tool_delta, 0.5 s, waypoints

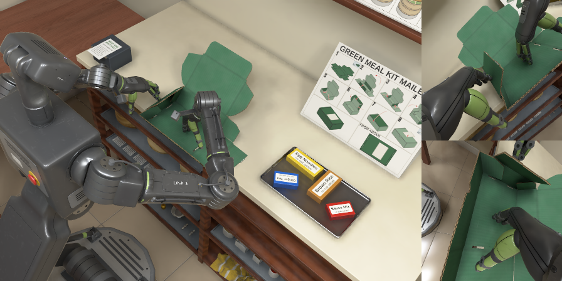R -6 1201 1038, 11 97 -23, -46 25 85, 96, tips 15 -12 123, 21 106 124, 4 106 125, -13 107 121, -28 104 102. L -182 1147 1140, 16 98 9, -82 18 -55, 95, tips 15 9 124, 21 -101 126, 4 -102 125, -13 -103 122, -28 -101 104. Base. Camera 2084, 3 76 65, 100 -5 0

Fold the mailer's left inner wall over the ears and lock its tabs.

R500502509501500500500t500500500i500500500m499501500r500500501l500500500 L500500500500500500501t500500500i501491496m500500500r500501500l499500500 B500500500
